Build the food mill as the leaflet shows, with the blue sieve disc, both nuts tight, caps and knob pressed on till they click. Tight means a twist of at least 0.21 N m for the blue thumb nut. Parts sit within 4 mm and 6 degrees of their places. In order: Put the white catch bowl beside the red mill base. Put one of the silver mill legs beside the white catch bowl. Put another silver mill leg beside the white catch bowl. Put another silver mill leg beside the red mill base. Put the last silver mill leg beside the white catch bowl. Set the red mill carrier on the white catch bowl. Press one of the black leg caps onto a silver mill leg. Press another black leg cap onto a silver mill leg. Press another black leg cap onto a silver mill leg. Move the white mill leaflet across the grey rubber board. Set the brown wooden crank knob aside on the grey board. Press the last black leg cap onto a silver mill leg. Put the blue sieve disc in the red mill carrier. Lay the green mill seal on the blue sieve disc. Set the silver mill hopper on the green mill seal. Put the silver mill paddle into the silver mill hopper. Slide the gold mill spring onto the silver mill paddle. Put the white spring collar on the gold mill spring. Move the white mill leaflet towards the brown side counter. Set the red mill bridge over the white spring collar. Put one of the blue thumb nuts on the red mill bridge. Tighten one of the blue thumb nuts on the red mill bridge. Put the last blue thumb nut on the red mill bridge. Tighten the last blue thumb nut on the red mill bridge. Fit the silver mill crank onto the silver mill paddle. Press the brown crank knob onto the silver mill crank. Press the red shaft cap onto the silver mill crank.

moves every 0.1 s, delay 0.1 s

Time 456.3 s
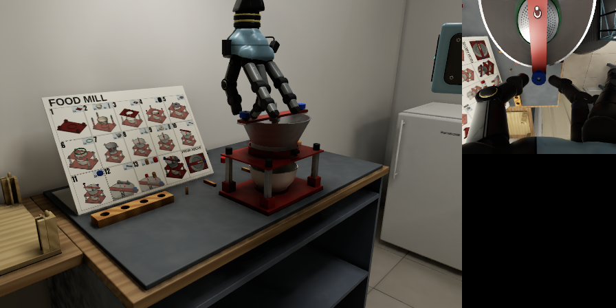C517 R511535453500600501577500436038t500468676i530625657m500529678r470622659e578372466

R500502500500453500500
R500502500500453500500
R500501499500454500500
R500500500500461500500e512515521
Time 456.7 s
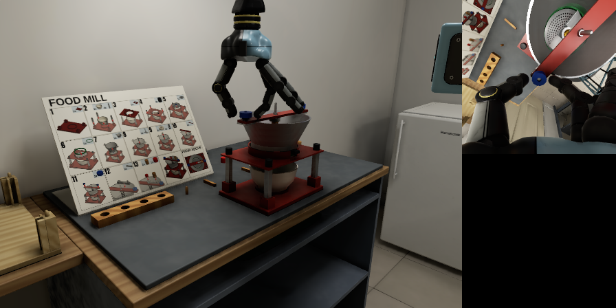C517 R511535453500600500600500502038t500468676i530625657m500529678r470622659e583379476

R500500500500478500500
R500500500
hold
hold
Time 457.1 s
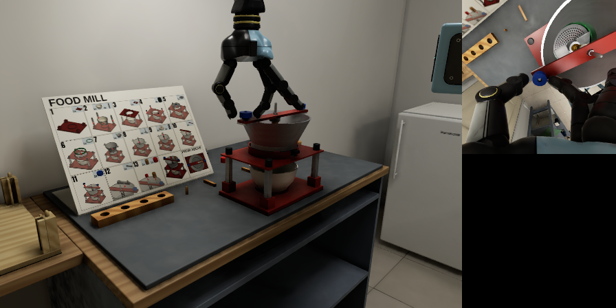C517 R511535453500600500598500522038t500468676i530625657m500529678r470622659e585381480

R501499501t500502500m500498500r500502498
R501498502t500504500m500495500
hold
Rt500504500m500495500r500503497
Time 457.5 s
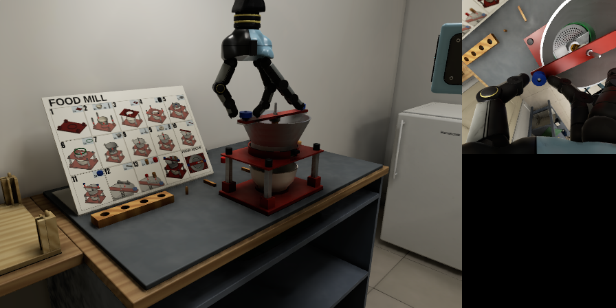C517 R511535453500600500598500522033t500470676i530625657m500527678r470621660e585381479

Rt500504500m500495500
R500500500500504500500t500504500m500495500
R500500499500520500500t500504500m500500499
R500500499500537500500t500501500m500497499
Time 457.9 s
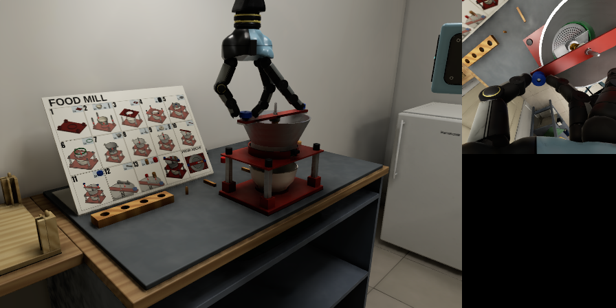C517 R512535454500600500599500515026t500473676i530625657m500523679r470621661e585381479

R499500499500546500500t500504498i500496503m500492497r500502498
R500500500500548500500t500506498i500493506m500486496r500498502
R500500500500548500500t500507497i500493506m500485495r500494505
R500500499500548500500i500492506r500492506
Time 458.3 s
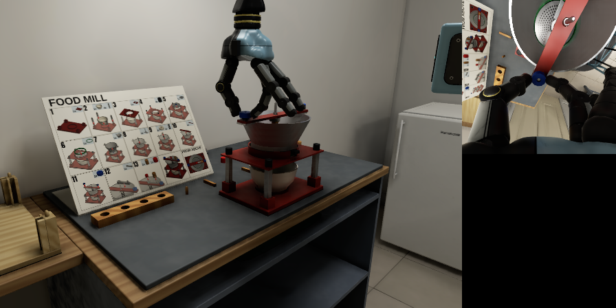C517 R512535453500600500581500441024t500474675i530619661m500522678r470618663e579373467

R500499499500548500500t500508498i500492506m500487496r500492506
R500499500500549500500i500492506r500494504
R500500500500550500500i500492505r500495504
R500500500500551500500i500492505r500495503
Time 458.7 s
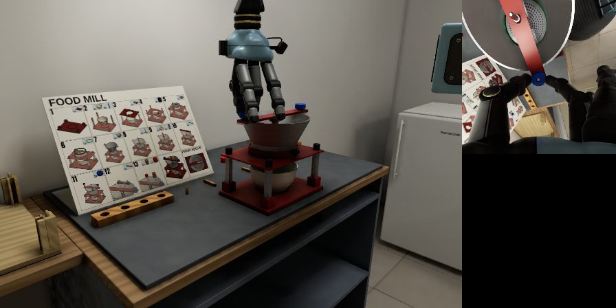C517 R511535453500600500519500402024t500474675i530610668m500522678r470609669e573368457

R500500500500552500500i500492505r500495503
R500499500500552500500i500492505
R500499500500552500500i500492504r500496502
R500500500500552500500
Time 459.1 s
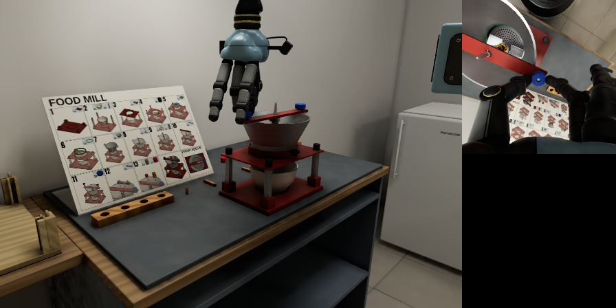C517 R511535453500600500444500417024t500474676i530600674m500522678r470604672e568365447

R500500500500552500500i500495502r500496502
R500500500499552500500i500496502r500496502
R501499500499553500500
R501499500500553500500
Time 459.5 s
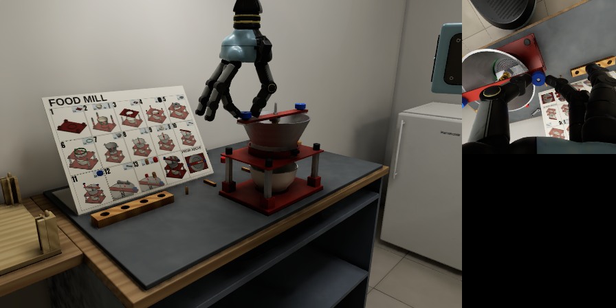C517 R511535453500600499404500473024t500474676i530595676m500522678r470600674e564364440

R500500499500552500500r500497501
R500500500500552500500
R500499501500552500500
R501499500500552500500r500497501
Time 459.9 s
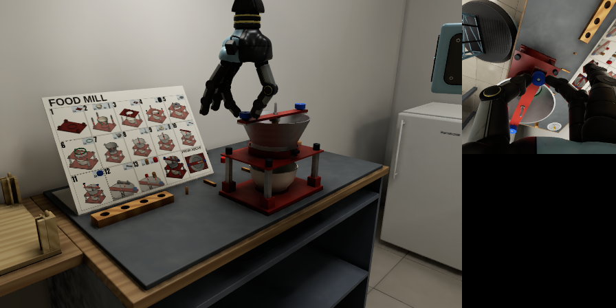C517 R511535453500600499419500559024t500474676i530594677m500522678r470597675e559363430

R501500499500552500500
R501500500500552500500
R501500500500552500500e490501482
R501500500500552500500
